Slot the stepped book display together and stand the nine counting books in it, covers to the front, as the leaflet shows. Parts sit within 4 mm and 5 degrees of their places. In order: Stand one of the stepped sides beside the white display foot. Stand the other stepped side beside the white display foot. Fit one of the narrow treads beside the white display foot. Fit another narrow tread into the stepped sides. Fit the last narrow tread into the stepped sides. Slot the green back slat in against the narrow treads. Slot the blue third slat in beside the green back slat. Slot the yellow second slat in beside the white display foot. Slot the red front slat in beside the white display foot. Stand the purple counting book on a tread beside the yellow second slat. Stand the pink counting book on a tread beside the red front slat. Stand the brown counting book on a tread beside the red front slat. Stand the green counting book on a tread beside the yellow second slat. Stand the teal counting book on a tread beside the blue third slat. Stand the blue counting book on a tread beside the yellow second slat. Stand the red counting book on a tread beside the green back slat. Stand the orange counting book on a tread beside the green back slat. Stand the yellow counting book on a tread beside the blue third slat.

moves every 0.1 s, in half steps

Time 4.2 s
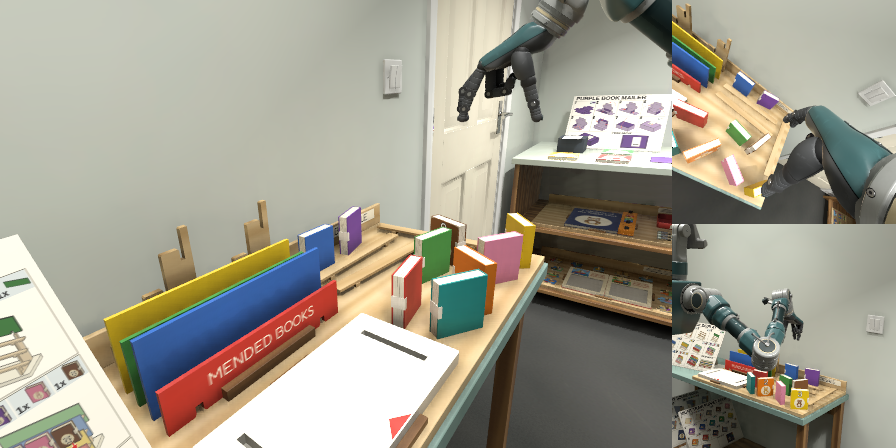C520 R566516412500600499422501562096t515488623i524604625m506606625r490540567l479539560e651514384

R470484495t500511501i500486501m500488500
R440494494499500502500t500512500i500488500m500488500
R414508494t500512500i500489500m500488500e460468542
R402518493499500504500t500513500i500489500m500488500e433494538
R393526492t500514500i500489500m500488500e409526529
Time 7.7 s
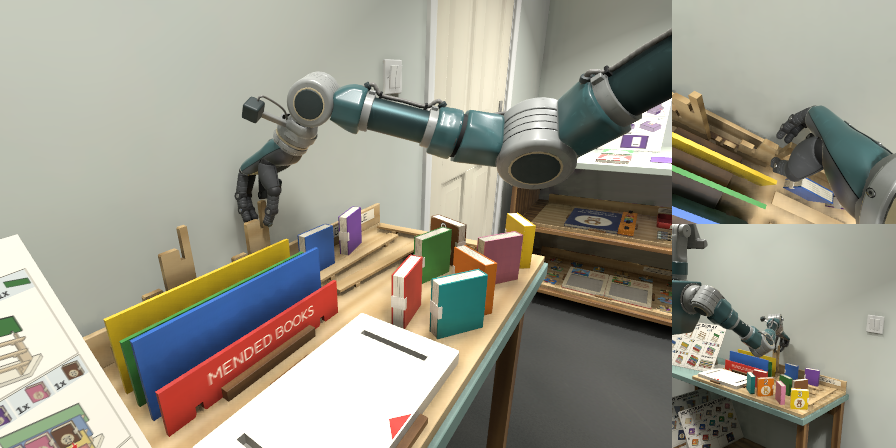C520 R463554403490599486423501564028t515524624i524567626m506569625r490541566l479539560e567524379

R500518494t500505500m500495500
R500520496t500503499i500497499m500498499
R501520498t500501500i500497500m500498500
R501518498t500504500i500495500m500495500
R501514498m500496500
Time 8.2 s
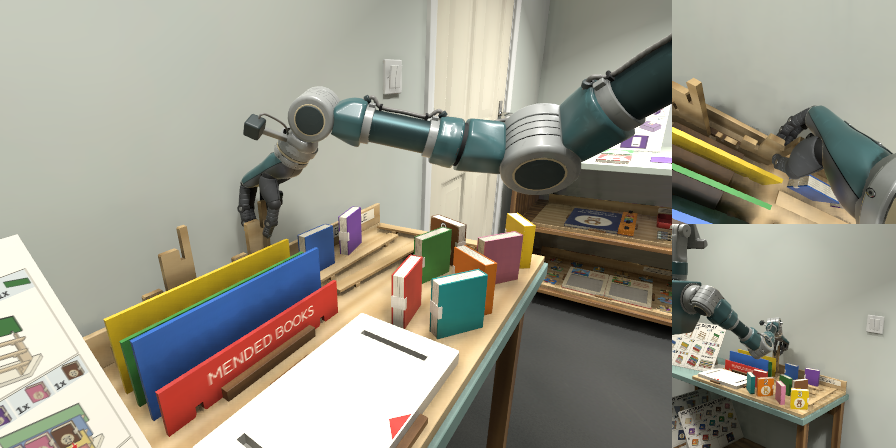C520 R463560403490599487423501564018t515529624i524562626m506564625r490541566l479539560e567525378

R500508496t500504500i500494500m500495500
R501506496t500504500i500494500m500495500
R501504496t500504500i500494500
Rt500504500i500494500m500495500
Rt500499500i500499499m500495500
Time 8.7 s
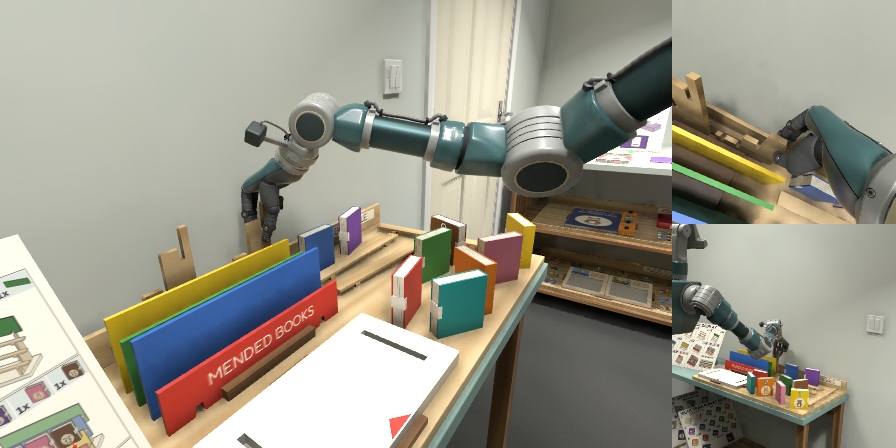C520 R463561403490599487423500564007t515534625i524555626m506556625r490541566l479539560e568526378

Rm500495500
Rt500505498i499496498m500499499
Rt501512497i499493499m500499498r500500498l500500498
R499496497t501516496i498492499m500498498r500500497
R501476498i498492498m500496498l501500497
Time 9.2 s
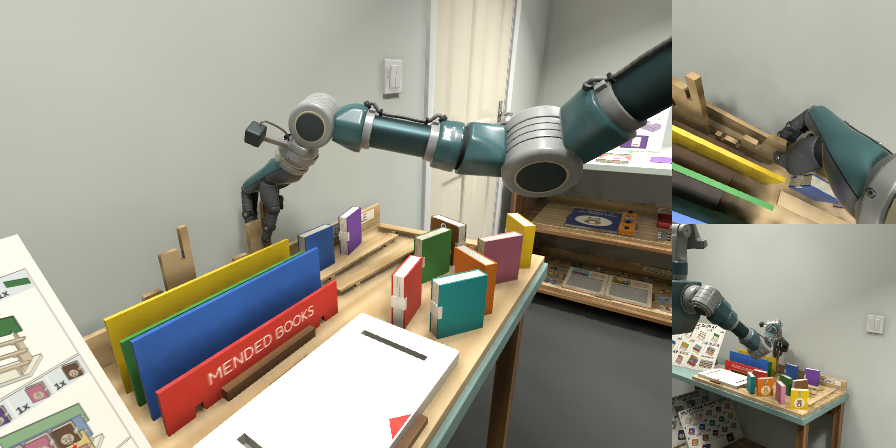C520 R462561403490599487423501564005t515534624i525554626m506555625r490540564l479539558e568526378

R501452496t501513496r500500497
R501418496502496501500i498491496r500500497l501501497
R504394495500492500500e490460526
R507380492502482501500r500500497l500500498e492452531
R510386487504470501500l500500498e495454530
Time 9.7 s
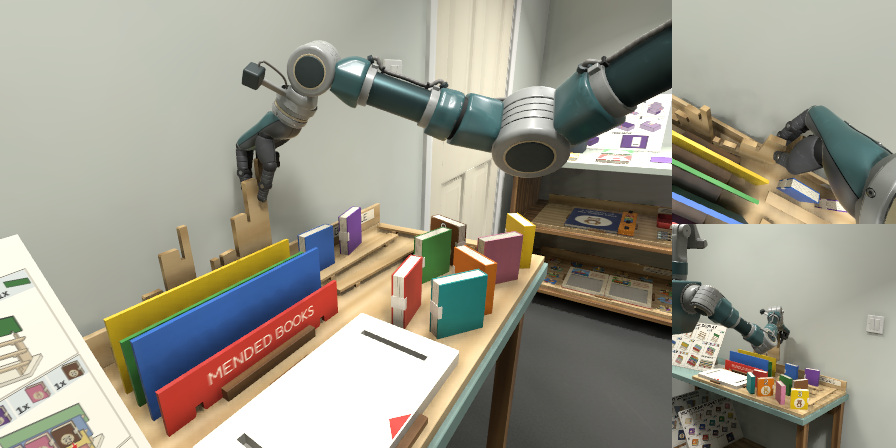C520 R463540403490599487419499559004t515535625i525553626m506555625r491540560l479540555e566519383

R514412480503458503500r499500497l500500498
R520442476503448503500
R530466469505444504500
R540478460505442504500r500501498l500501499
R553494448504442501500
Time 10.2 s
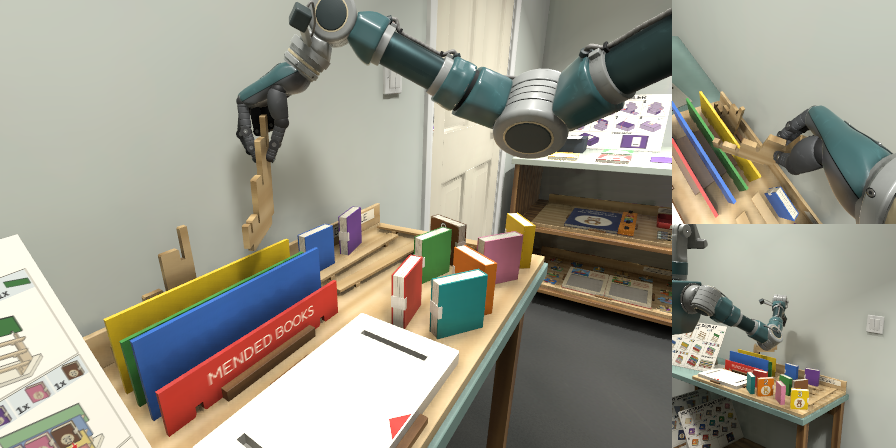C520 R470525396493599487402495517004t515535625i525553626m506555625r490540558l479540552e570514388

R566506438503444499500
R576524429501444496500t503512496r500502499l500501499
R580536422500442496500
R577546425499442497500
R570550431496444499500
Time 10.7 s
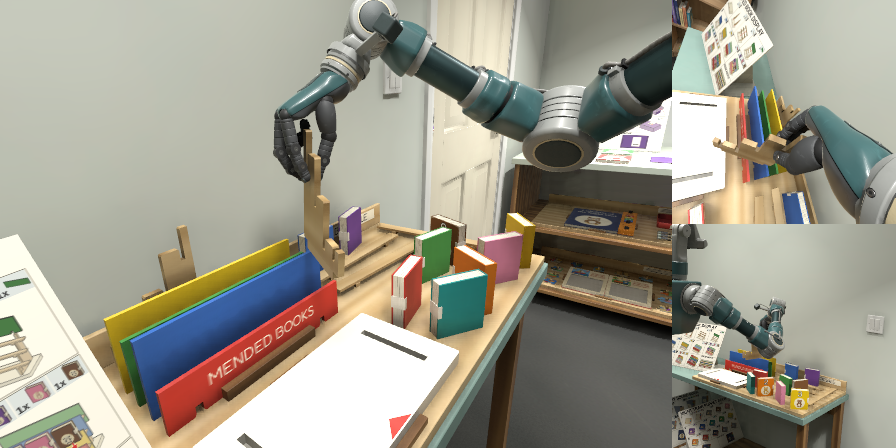C520 R489532378500599487406496465004t515535624i525553626m506555625r490543556l478542551e583521390

R561554438496444499500
R554556444496446500500
R547556452494452500500
R537554461494460500500
R526550474496472500500
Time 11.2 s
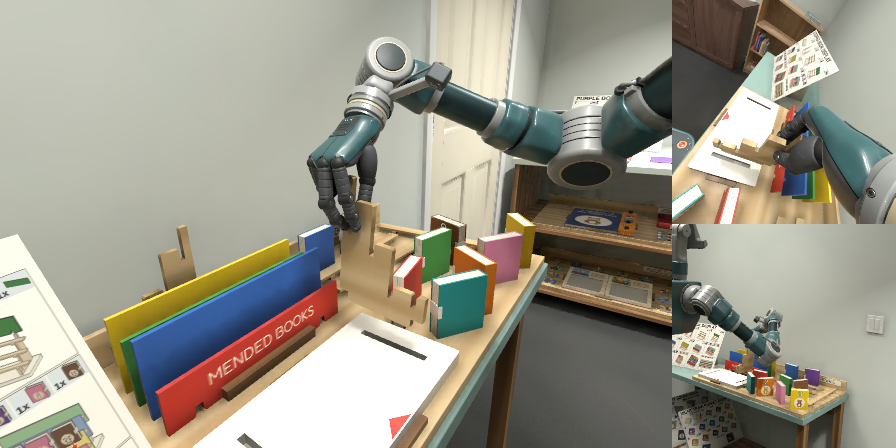C520 R503546365506599485431493428004t515535624i525553626m506555625r490543556l478542551e590528387

R516544482498484499500
R508532490500492500500
R502518494
hold
Rt503512497i497491497
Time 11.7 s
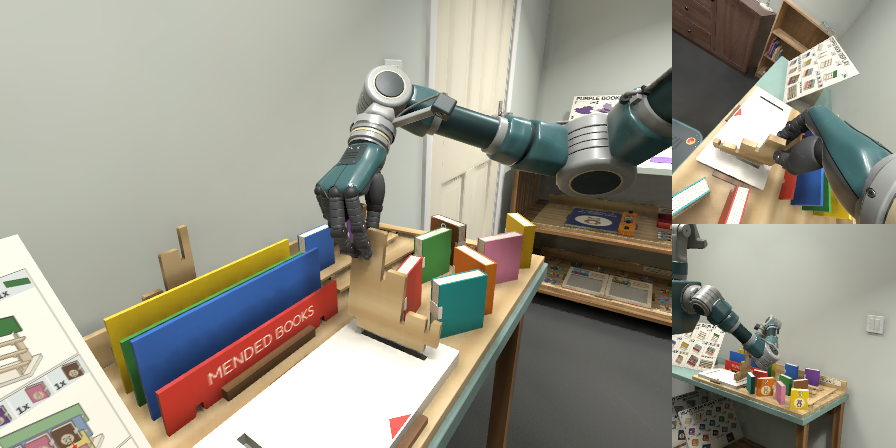C520 R505553363507599485437492423004t515535624i525553626m506555625r490543556l478542551e592530385

hold
hold
R501500498
hold
hold
hold
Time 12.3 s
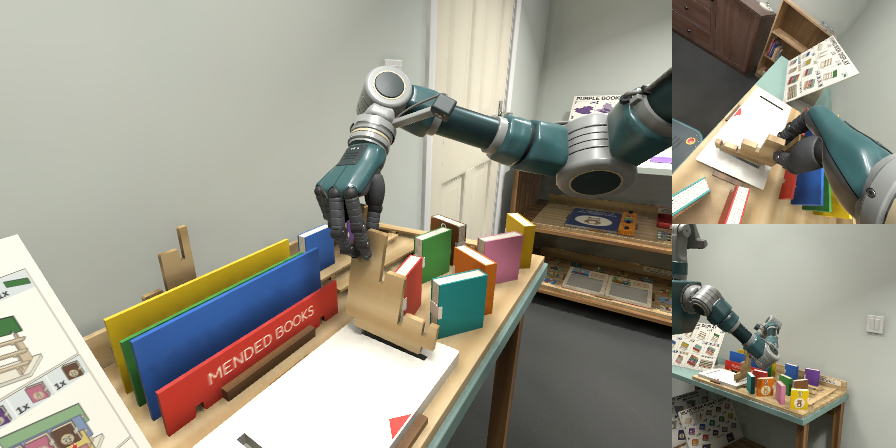C520 R505553363507599485437492423004t515534625i524553626m506555625r490543556l478542551e592530385

R501500498501506498500
R501504498500514496500
R500508500500516496500
R499510502
R499506504
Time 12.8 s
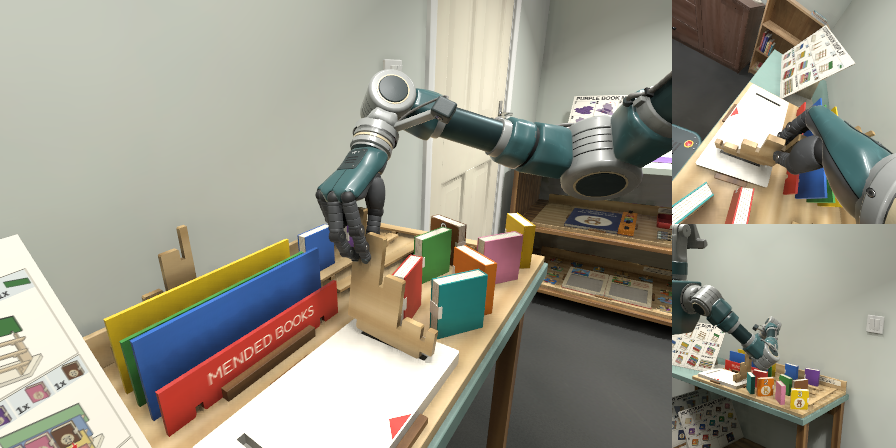C520 R505555364508598484430494429004t515534625i524553626m506555625r490543556l478542551e593531385

R500504506
R499502508
R500500506
R500500496503500497500
R498500488506500496500
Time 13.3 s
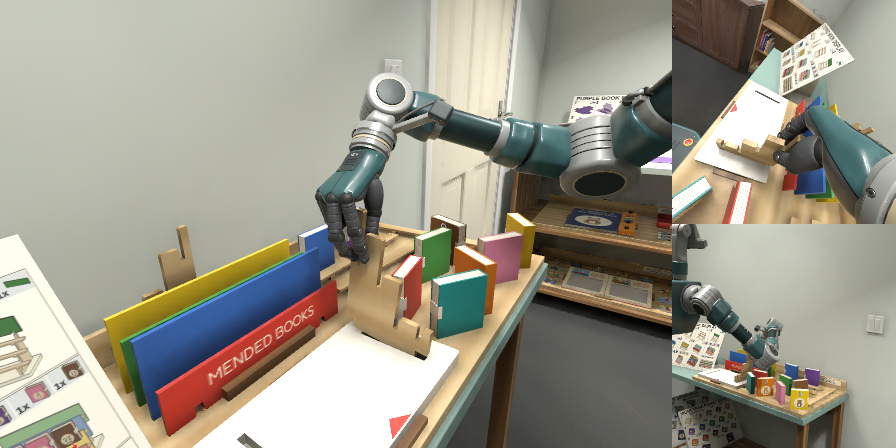C520 R505556366509598484430495429004t515534625i524553626m506555625r490543556l478542551e593531385

R496500483506500496500
R495500485506500496500
R499502487
R504502489501500496500
R508502490
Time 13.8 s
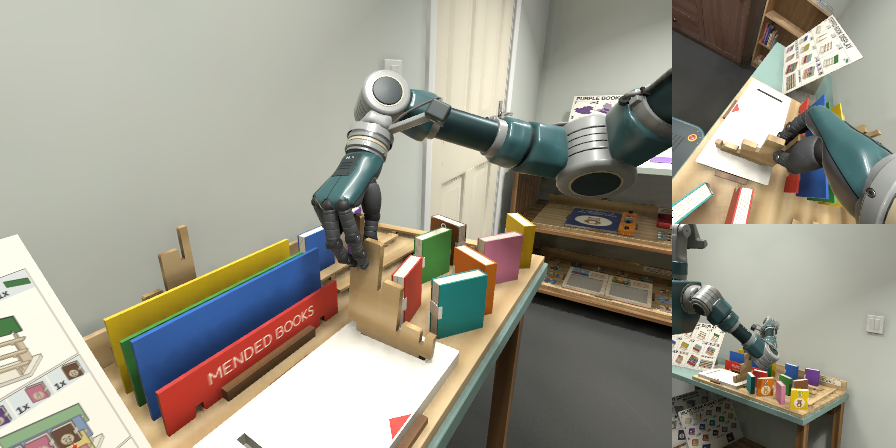C520 R504556363512599488430500428004t515534625i524553626m506555625r490543556l478542551e591530385

R502504494497500497500
R496508499495500496500t504513496i498490496m500497499
R492508503496500494500
R494508504496500494500
R496508500
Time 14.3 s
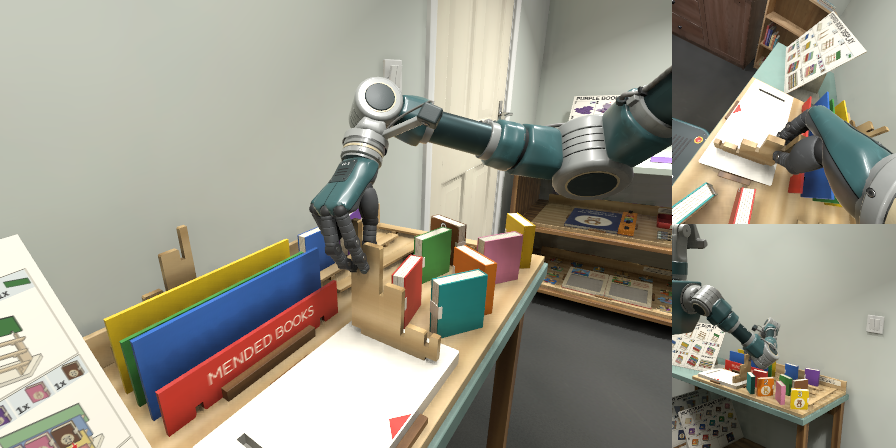C520 R504558363516598485430500428004t516534625i525553626m507555626r490543556l478542551e589530384

R498510499497500497500
R498510499
R498508499499500497500
R499504497
R501498496500500500500
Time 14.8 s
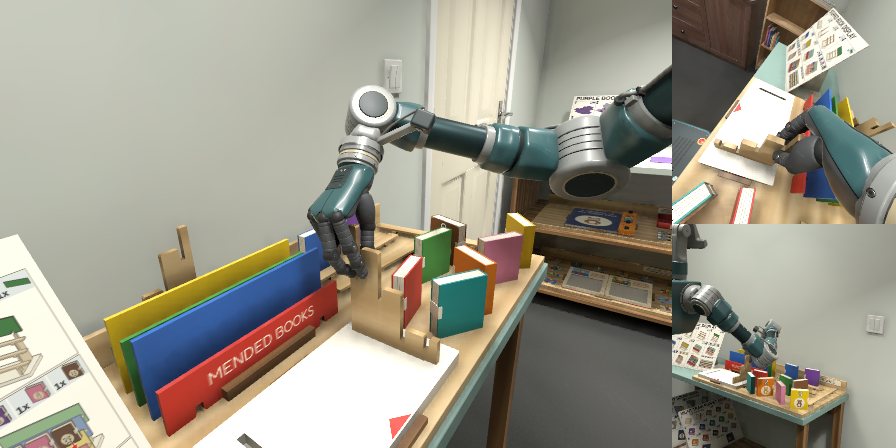C520 R503560364518597483430501428004t516534625i525553626m507555626r490543556l478542551e588531384

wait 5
R501500498t503509497i497493497
Rt501503499i499498499m500499499
Rt500499500i500501500m500501500
Rt500499500i501501500m500502500
R500498496t500498500i500502500m500502500
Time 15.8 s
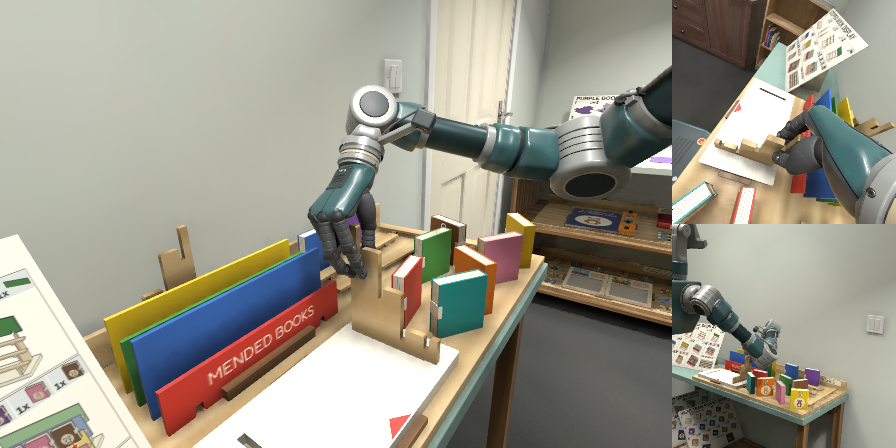C520 R503560364518597483430500428007t516533625i525554626m507556626r490543556l478542551e588531384

R500496496t500498500i500502500m500503500
R501492496t500495500i500507500m500506500r500499501l500499501
R501484498i499510500m500507500r500497503l501498503
R501470498t500498500r500498506l501498505
R499452497500502500500r500499504
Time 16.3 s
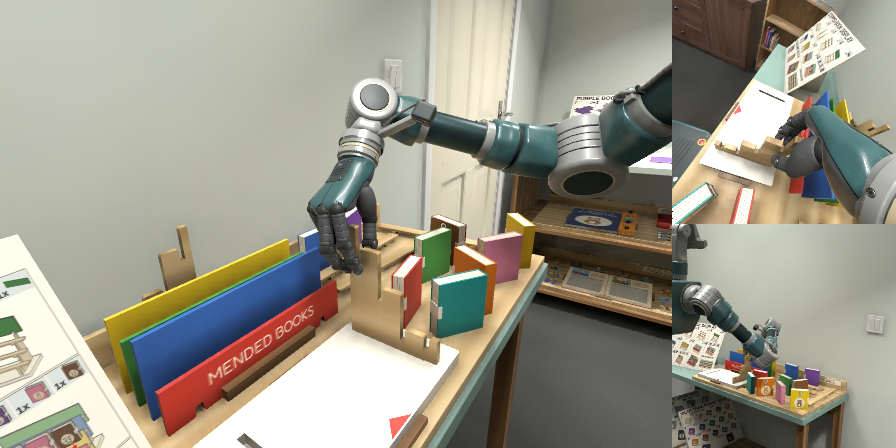C520 R503557364518597483430500428020t516528625i524563626m507564625r490540559l479540554e588530384

R491426501503508499500t499501500i499501500r500500503
R481406505504516500500t499500500i500501500m500501500r500500502l500500502
R465414512504530500500t499495500i500505500m500506500r500500502
R448436518507544498500r500500502l500500502
R428460523507556498500r500500502l500500502
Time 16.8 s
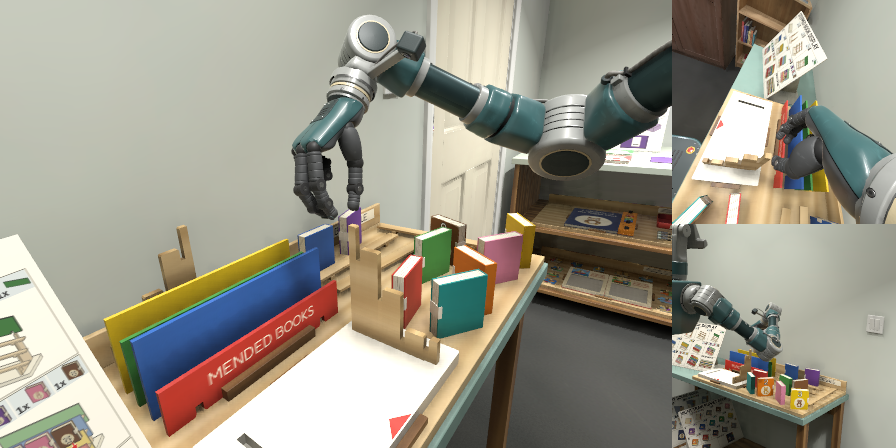C520 R496537367515597483417503445028t515525625i524569626m507569626r490540563l479539557e581523388

R415476524509564499500r500500502
R403490522509570499500r500500502l500500502
R394494518510570502500
R387500513507570503500
R382506509507570503500
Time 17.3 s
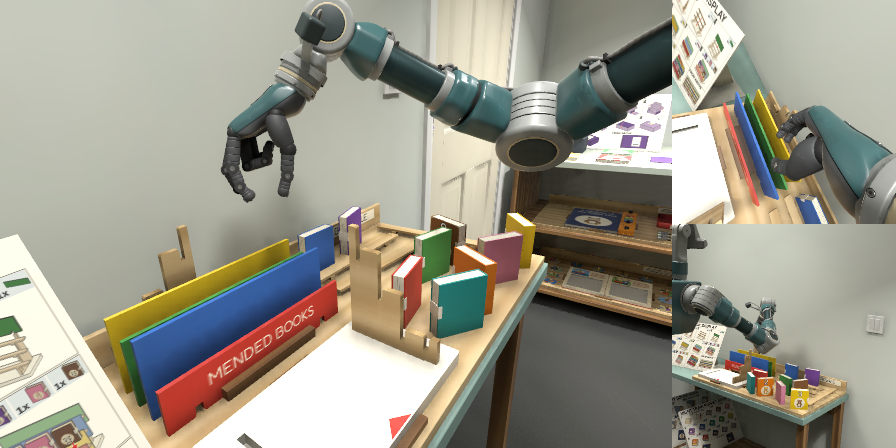C520 R469534373506598483400506503031t515524625i524570626m507571626r490540566l478539560e566518383

R384514506507568505500
R392520502504564506500
R410530499502556507500
R428538497502548507500
R450552495502536507500
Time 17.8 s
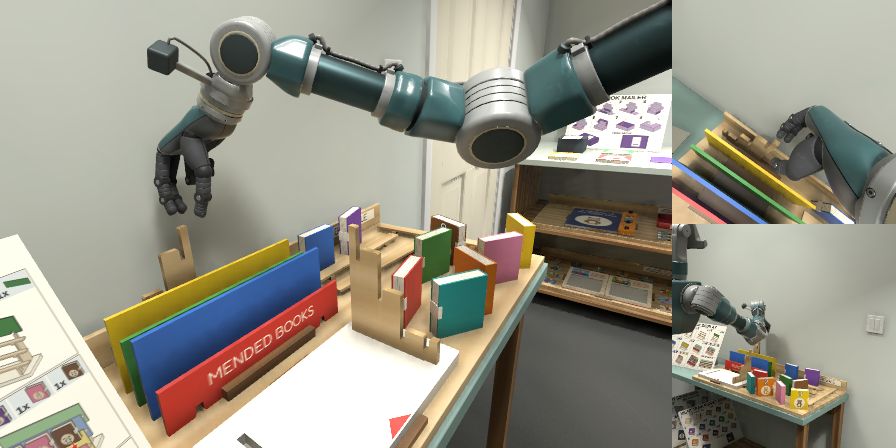C520 R443540374493599485416502554031t515524625i524570626m507571626r490540566l478539560e548513370

R470562495500524506500
R488558497499514502500
R497542497
R501524498
R501514496
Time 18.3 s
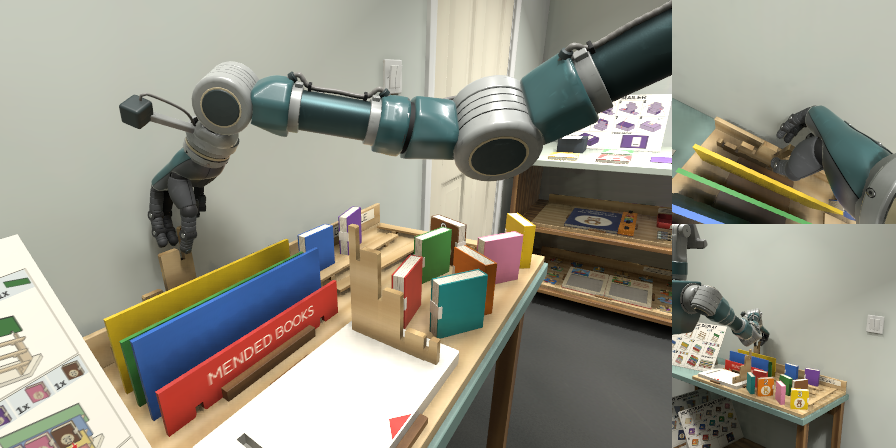C520 R438552374490598486423501564031t515524625i524570626m507571626r490540566l478539560e546516364

hold
hold
hold
R503508497502500501500t500505500i500495500m499497500
R503516497t500506500m499494500
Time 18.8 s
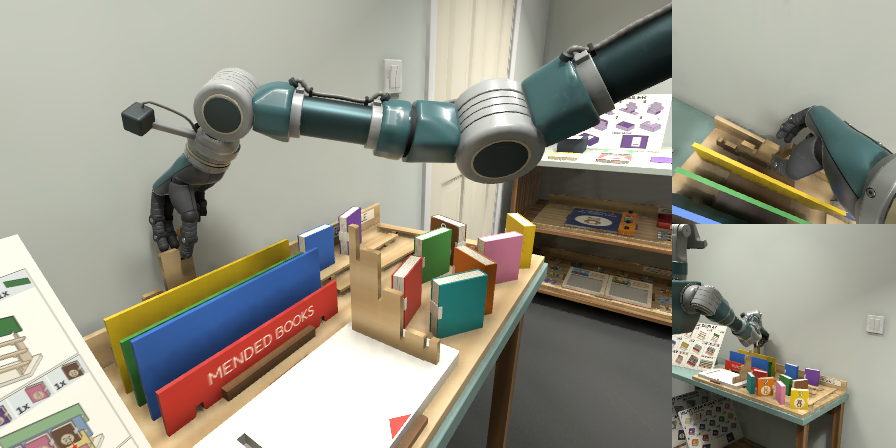C520 R439554374490599487423500564028t515526625i524568626m506569626r490540566l478539560e546517364

R503522497502500501500
R501520498t501505499i499496499m500497499l501500499
R501522498t500501499i500499499l501500500
R501520496t500503500i500495500m500497500
R501518496t500503500i500495500m500496500
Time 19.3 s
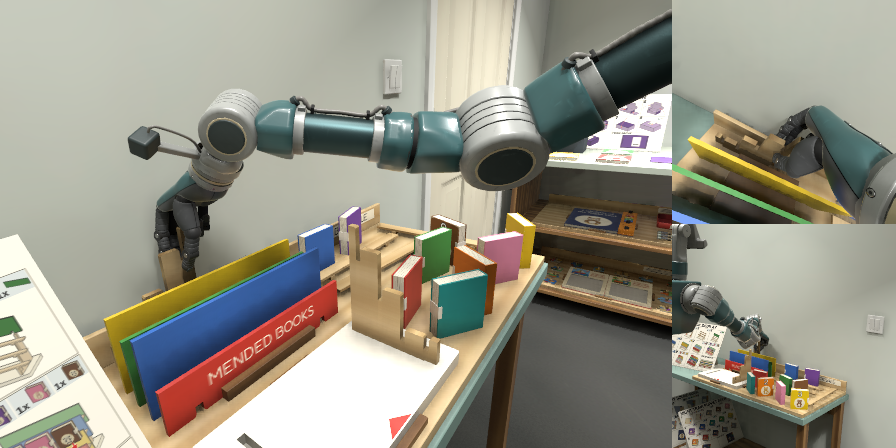C520 R439560374489599487423500564017t515531624i524562626m506564625r490540566l479539560e547519363

R501514496
R501510498t500505500i500494500m500495500e499494504
R499506497t500504500i500495500m500496500e499490508
R501502498t500504500i500494500m500496500e499490508
Rt500499500i500498499m500495500e498492506
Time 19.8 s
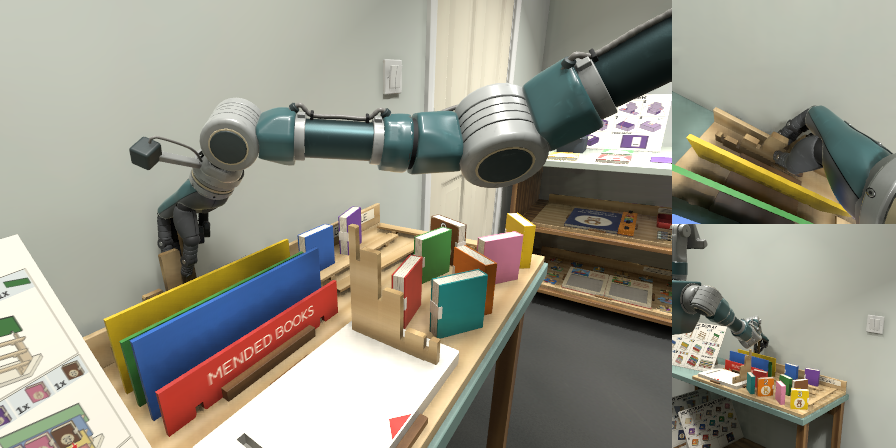C520 R439562374489599487423500564007t515535625i524556626m506557625r490540566l479539560e547518364

hold
Rt500500499m500495500
R501500498t500507498i499497499m500500499
Rt501512497i499494499m500499499r500500498l500500498
R501496496t501516495i498493498m500497497r500500497
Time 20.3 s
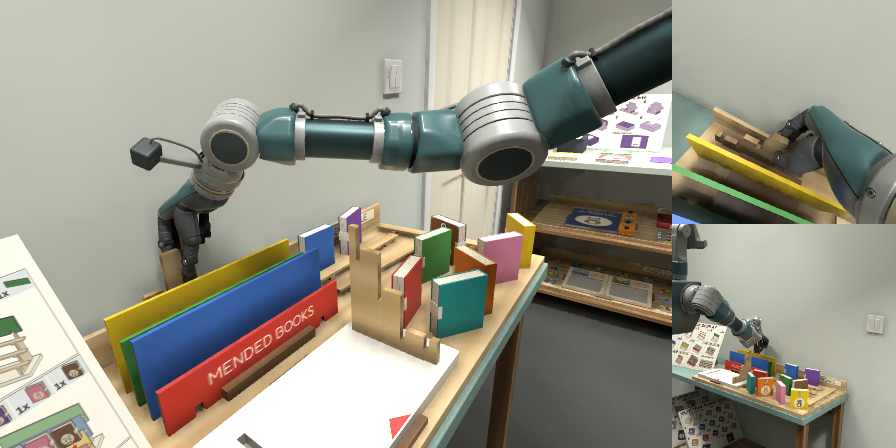C520 R439562374489599487423500564005t515535624i524555626m506556625r490540565l479539559e547518365

R501476496t501513496l501500497
R501452498i498492497m500495497r500500497l501500497
R501416496502496501500r500500497
R505392493502492501500l500500498
R507380488501482503500r500500497l500500498
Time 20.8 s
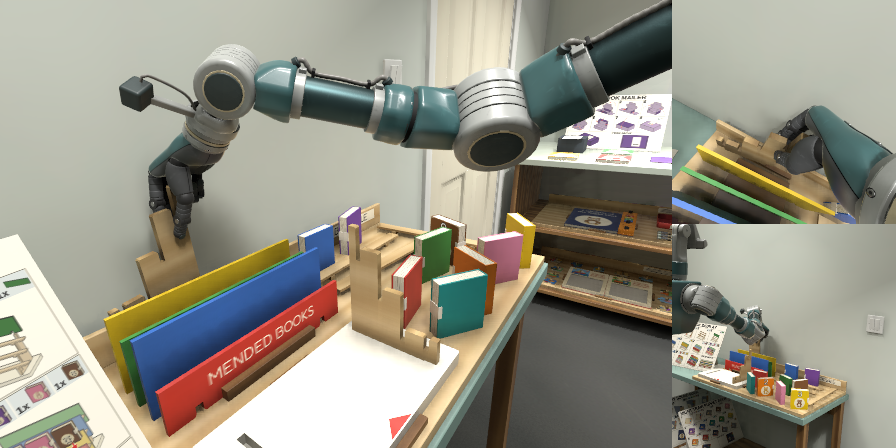C520 R439543374489599488421499561004t515536624i524555626m507556625r491540561l479539555e546514368

R511386483501470503500e498458532
R516412476503458503500r500501497l500501498
R521442468505448504500
R525468458503442503500
R529480449503442503500r499501498l500501498
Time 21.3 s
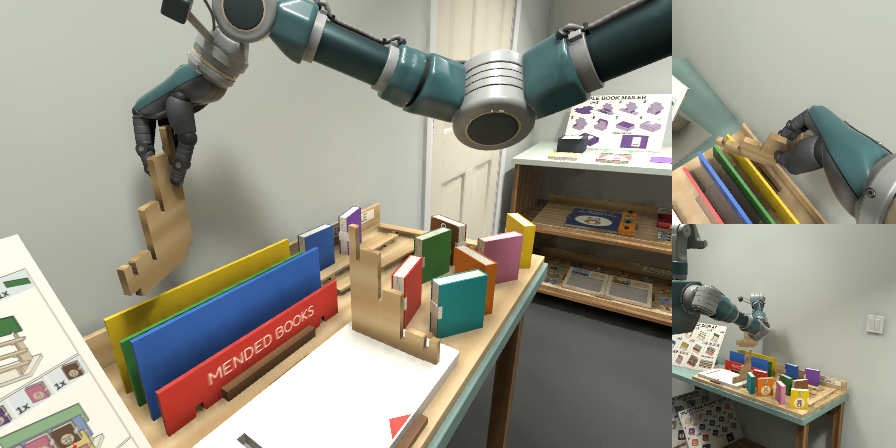C520 R444526366492599486403495522004t515536624i524554626m507556625r491541558l479540553e549508375

R537494433502442501500
R544506421503444499500
R551522408501444498500t502512496r500502499l500501499
R555536404500444496500
R555546405500442496500
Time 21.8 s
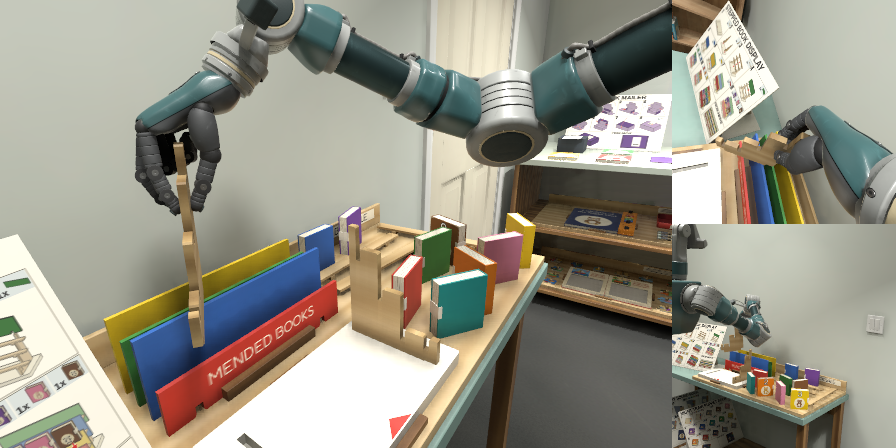C520 R457531344500599486405496471004t515536624i524554626m507556625r490543556l478542551e553514375

R549550410498442499500
R546554417497444501500
R540554426497446501500
R534554436497452501500
R527550448495462502500
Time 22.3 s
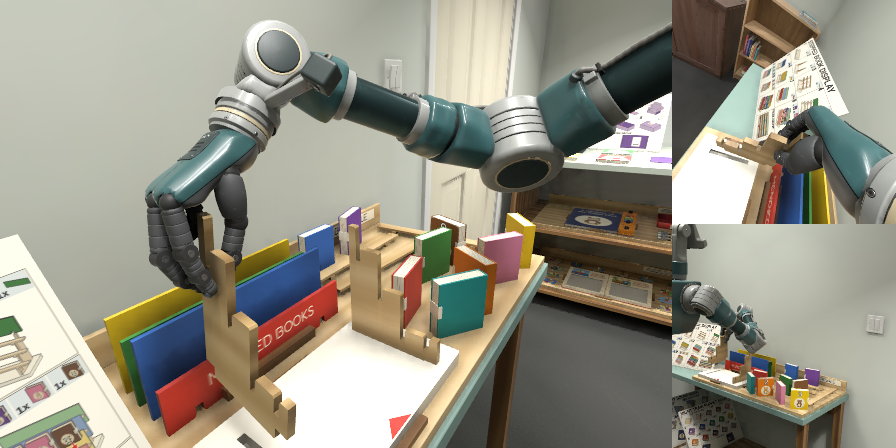C520 R468545325505599485429493430004t515536624i524554626m507556625r490543556l478542551e556522371

R521548463496474500500
R513542477497482501500
R505530487
R502518494
R501508498t503512497m499495498
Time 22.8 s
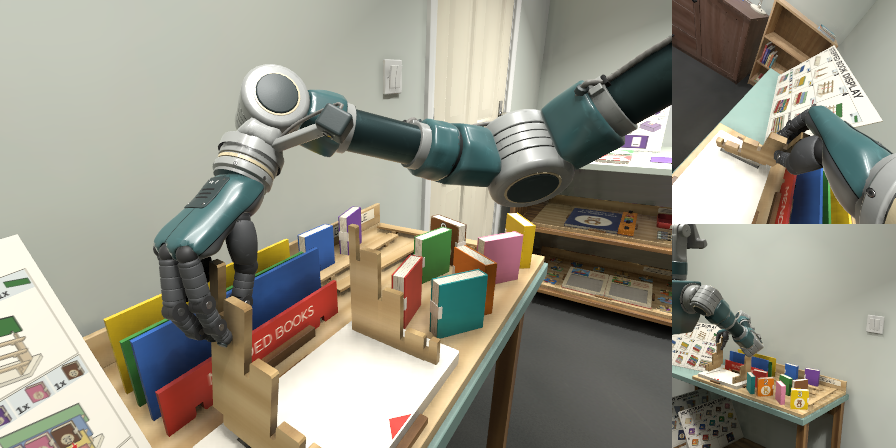C520 R470553321506598484437491423004t515536624i524554626m507556625r490543556l478542551e557526368

hold
hold
hold
hold
R501500496501502498500
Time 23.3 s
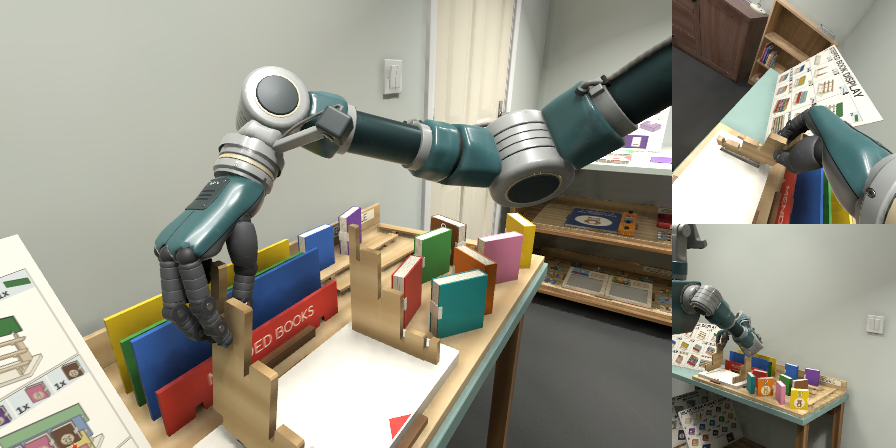C520 R470553321506598484437492423004t515536625i524555626m506556625r490543556l478542551e557526368

R502504494501506496500
R502508494502508494500
R501510498501506496500
R499510502
R500508504
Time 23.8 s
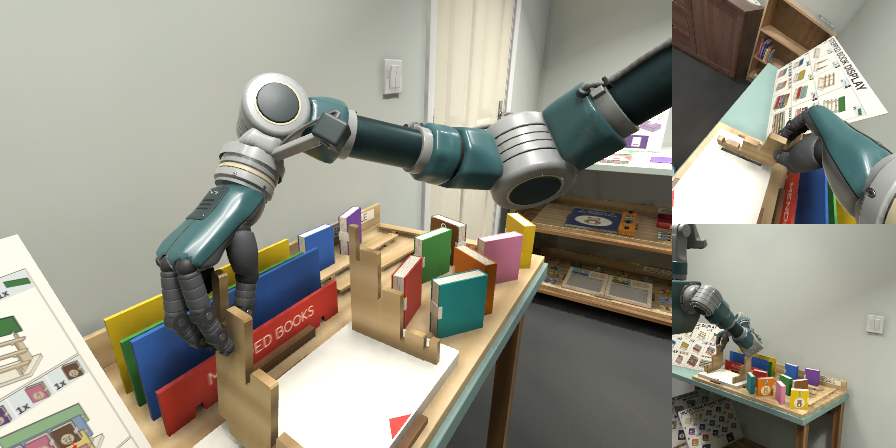C520 R470556322509598485433494426004t515536625i524555626m506556625r490543556l478542551e557527367

R502504507
R501502509
R499500504503500499500
R498500493506500496500
R497502486506500496500
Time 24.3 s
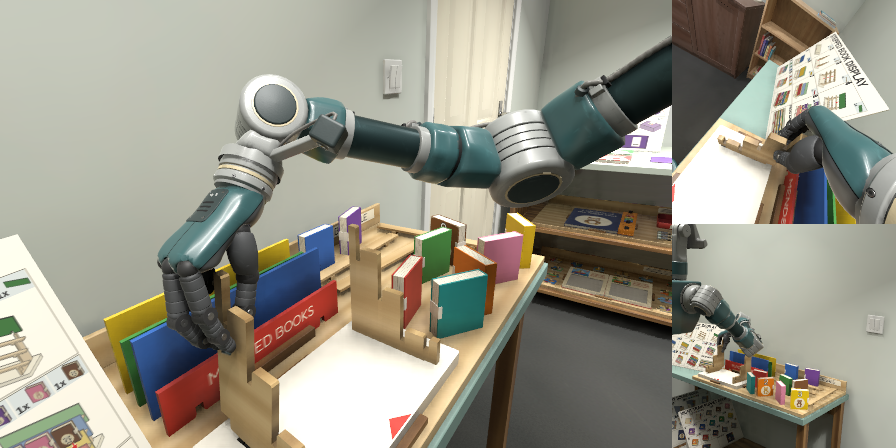C520 R470556323510599487433497426004t515536625i524555626m506556625r490543556l478542551e557526367

R496502483506500496500i498491497m500496499
R497502486506500496500
R503500488
R508502490501500498500
R507504494499500497500
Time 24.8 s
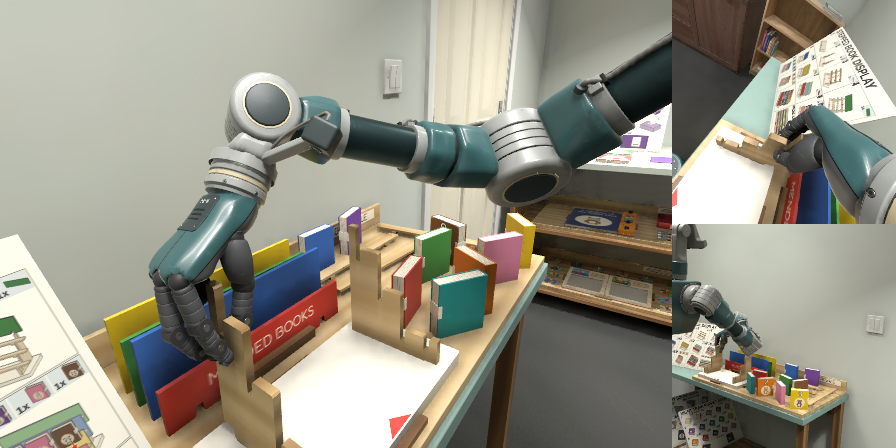C520 R470557320513599490433501426004t515536625i524554626m506556626r490543556l478542551e555526366

R501506498496500494500
R495506502494500493500
R492508503496500494500
R495508502497500497500
R498510499497500497500
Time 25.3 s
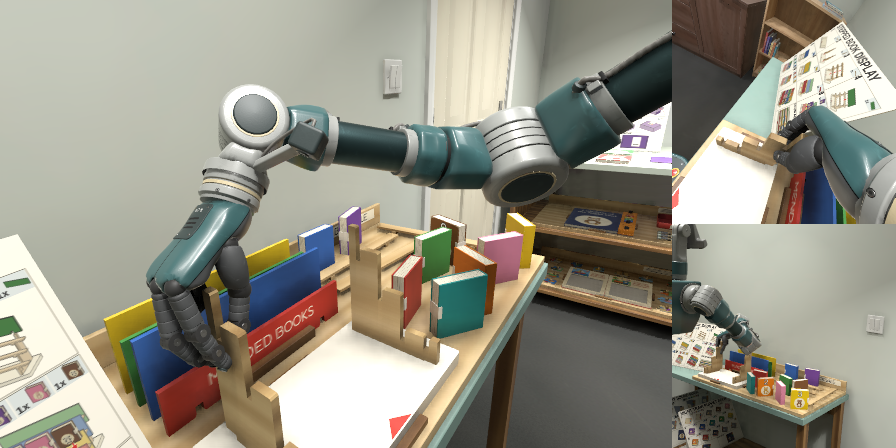C520 R469559321517597486433501426004t515535625i524554626m506556626r490543556l478542551e553525365

R500510500497502497500
R498510499
R498508499498500499500
hold
R501500498
hold
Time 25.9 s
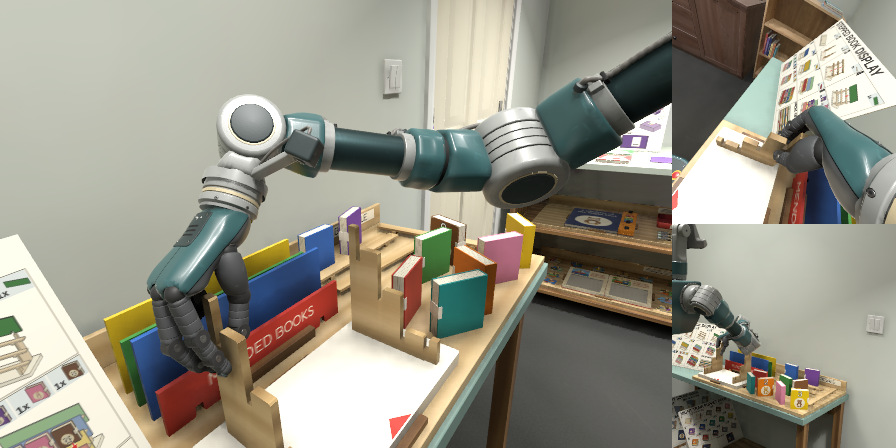C520 R469561321519597484433501426004t515535625i524554626m506556625r490543556l478542551e553525364

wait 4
Rt501510497i499493497
Rt501504499i499497499m500499499
Rt500499500i500501500m500501500
R501498498t500499500
Rt500498500i500502500m500502500
R501496498t500498500i500502500m500503500
R501492496t500496500i500505500m500505500
R501484496502500501500t500495500i500509500m500507500r500499502l500499501
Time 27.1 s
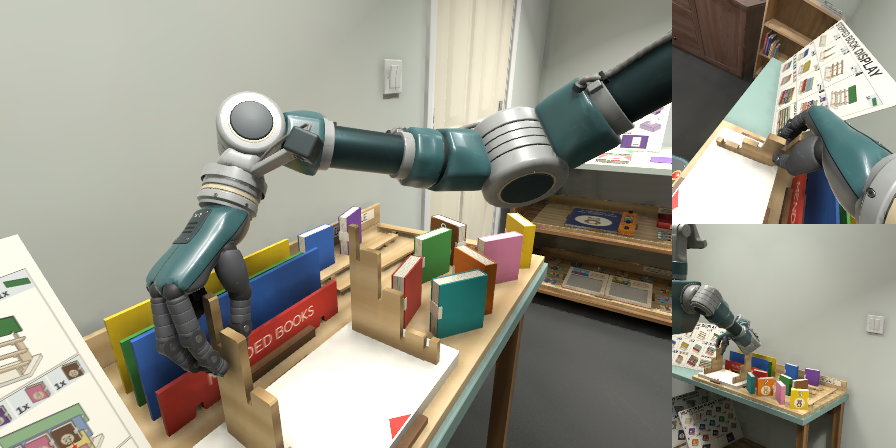C520 R469560321519597484433501426013t515531625i524559626m506561625r490543556l478542551e553525364

R503470499t500497500i500507500m500505500r500498506l501498505
R502452501r500498505l500498504
R504426506r500498504l501498506
R507408516502502501500m500501500r500499505
R515418534504504501500t500494500i500506500m500506500l501499504
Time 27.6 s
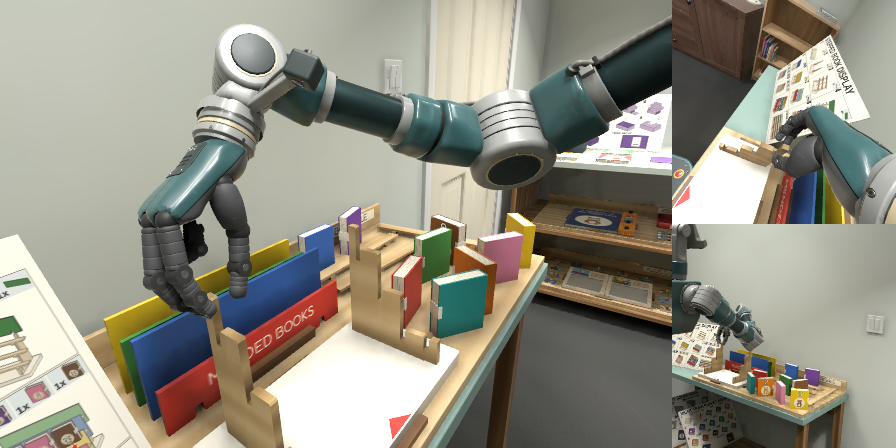C520 R469543324518597485432501426021t515529625i524565626m506565625r490540563l479539558e551520368

R522442552504508501500t500492500i500508500m500508500r500501503
R533478575506512502500r500500502
R538508595507518503500
R545528604510526502500
R548534607511534500500
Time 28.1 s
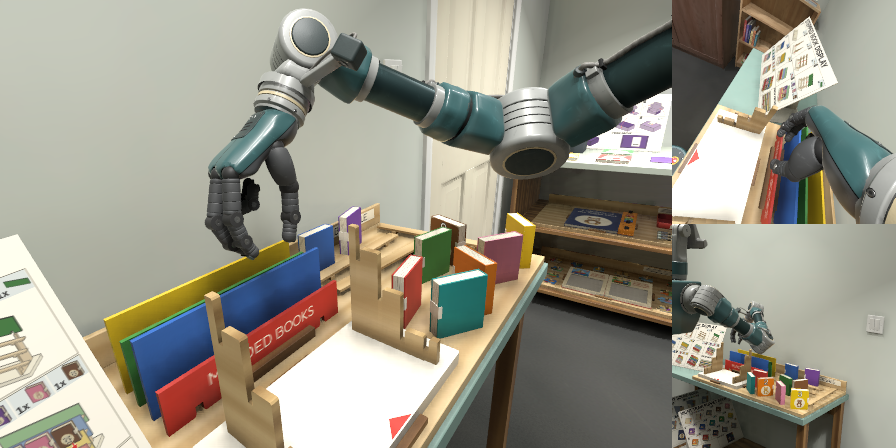C520 R479542347513599489421504439036t515521625i524572626m506572626r490540566l479539559e563520380

R550538606511542500500
R551540604511548500500
R555540601511554500500
R555542601511558500500
R555544601510560502500
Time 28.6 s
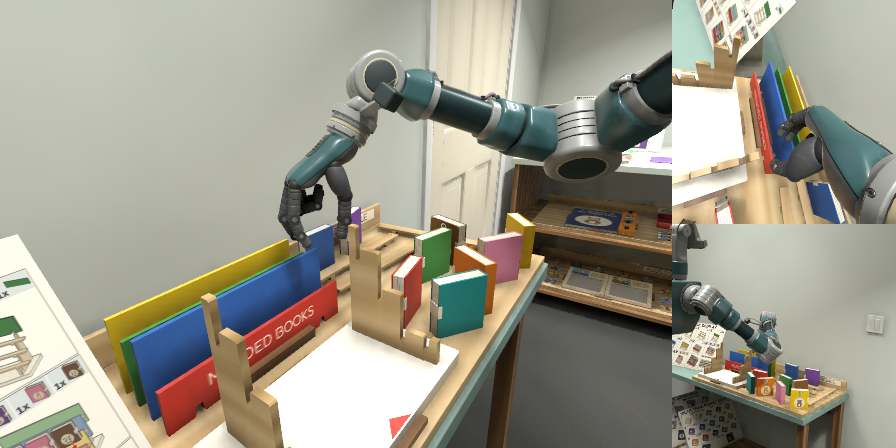C520 R493553376509599493402508483036t515521625i524572626m506573626r490540566l479539559e588525388

R555544599508560501500
R558546598508560501500
R556546597508558501500
R558548598508556501500
R556548597507556503500
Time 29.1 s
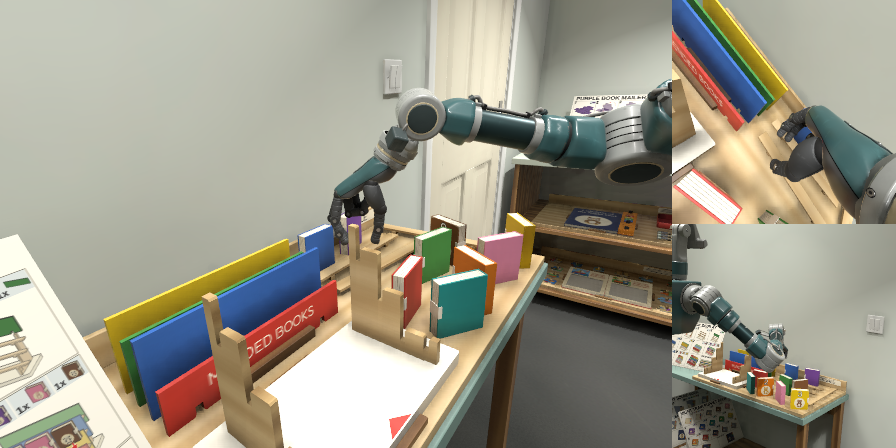C520 R507565403504600496407506537036t515521625i524572626m506573626r490540566l479539559e608528389

R555546590507552503500
R551544583506546502500
R544544569504540501500
R536544555504532501500
R524540537504522501500
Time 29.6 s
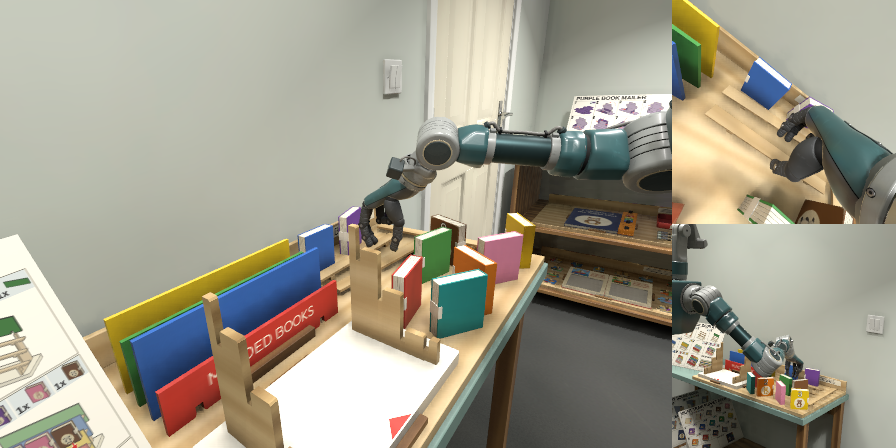C520 R519577422501600498427502568036t515521625i524572626m506573626r490540566l479539559e617530386

R515538523504514501500
R507526509502508501500
R504516501
hold
R499502497
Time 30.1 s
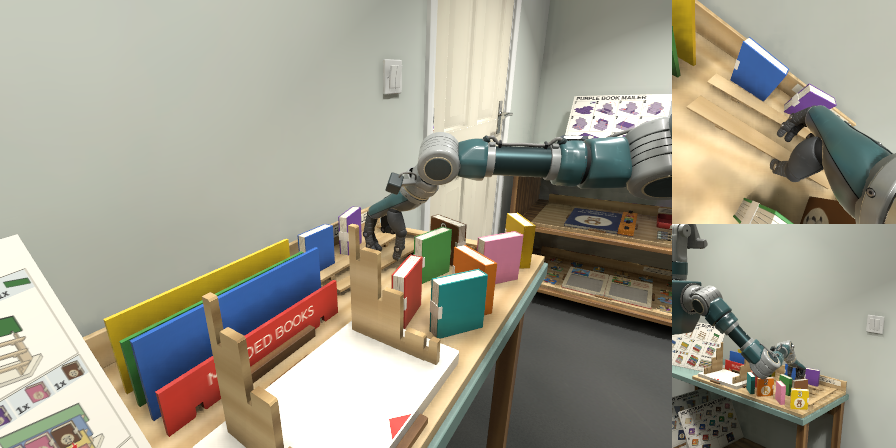C520 R520582425501600499430501571036t515521625i524572626m506573626r490540566l479539559e617532384

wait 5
R500496496
hold
hold
hold
R499502497
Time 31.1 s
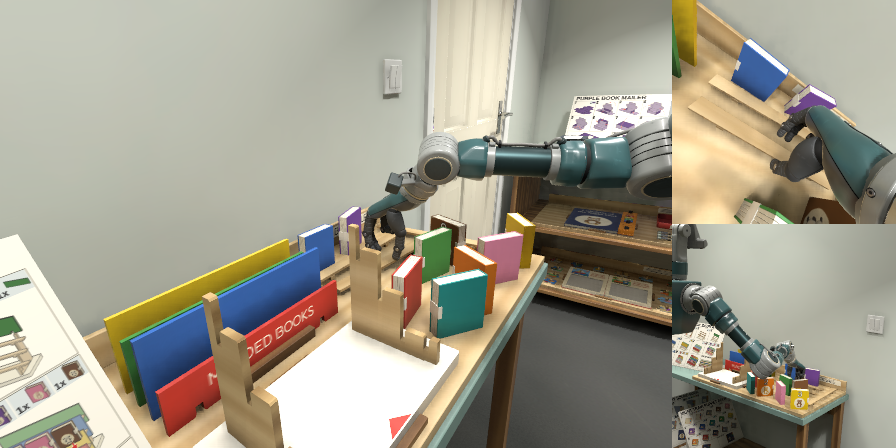C520 R520582425501600499430501571036t515521625i524572626m506573626r490540566l479539559e617532384

R498506499502500501500e499496504
R499510497
R501510498
R500512496t500508500i500492500m500495500
R499510497
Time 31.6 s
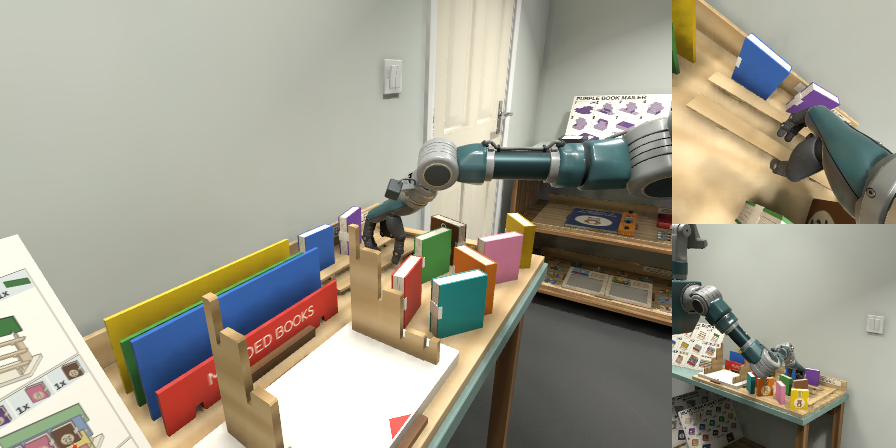C520 R520585425500600500430501571034t515522625i524571626m506572626r490540566l479539559e617532384

R499510497t500508499i500492499m500494499
R501510498t500507499i500492499m500494499
R501508496t500501499i500497499m500495500
Ri499498500m500496501
Rt501505499i499496499m500500499
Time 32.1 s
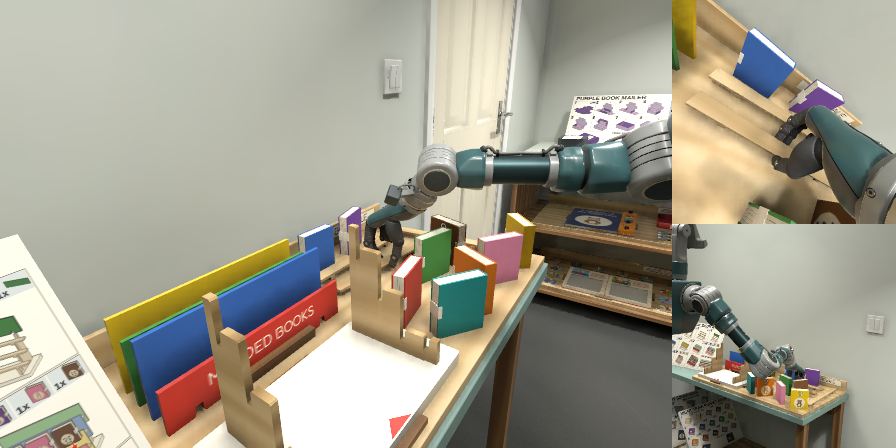C520 R520587425500600500430501571023t515526625i524564626m506565626r490540566l479539559e616533383

R501500498t501511498i499495499m500499499r500501498l500501498
Rt502514497i499493498m500497498r500500497l501500497
R501486498
R500464496t501513497i499492498m499495498r500500497l501500497
R498430488r500500497
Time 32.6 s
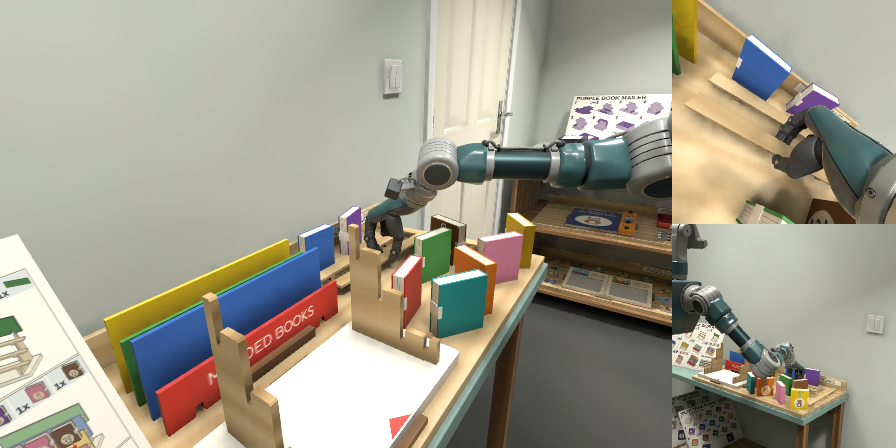C520 R520583424501600500430501571021t515528625i524564626m506565625r491540562l480539556e617532384

R496402477l500500498
R492388456r499500497l500500498
R485390434
R481400413
R477416396497500501500r500501498l500501498
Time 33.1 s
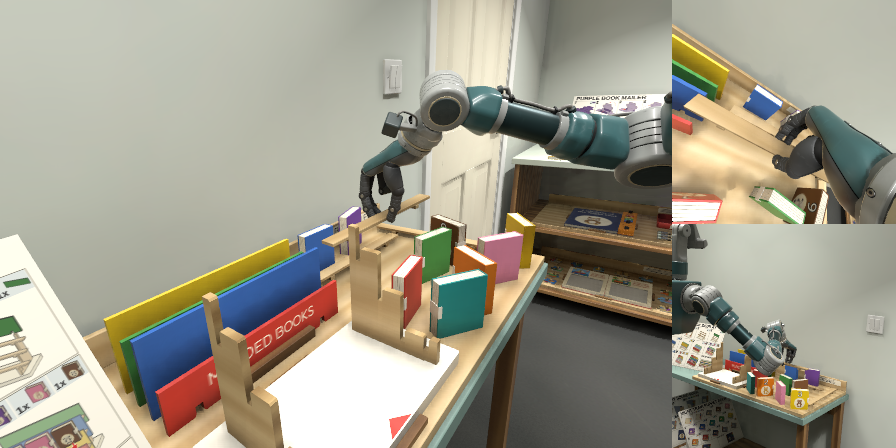C520 R516556409500600500430500571021t514528625i524564626m506565625r490540559l479539553e615529387

R477428385
R476436381498498499500e444508495
R476444376501496498500r500501499l500501499
R477452373501496498500
R480464367501494496500
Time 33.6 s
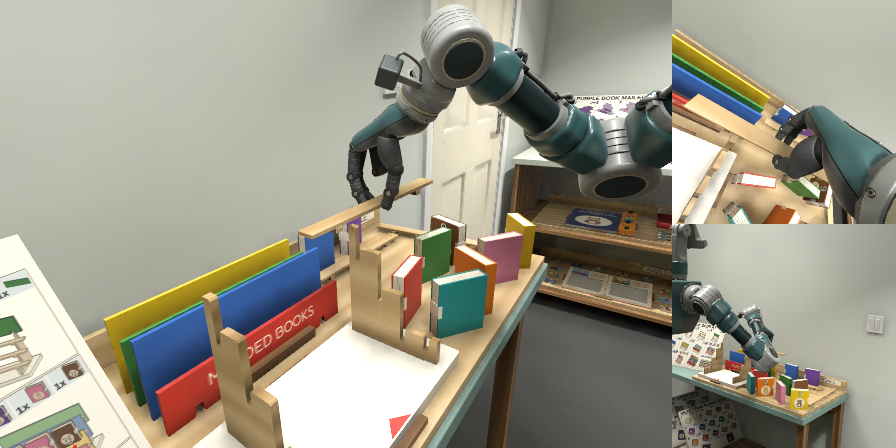C520 R510541378500600500429500570021t514528625i524564626m506565625r490541557l478541551e600532385

R483480364504490495500t502513497r500501499l500501499
R484506367504490495500
R485534374503490497500
R484558382501492496500e464530449
R485576391e478532448
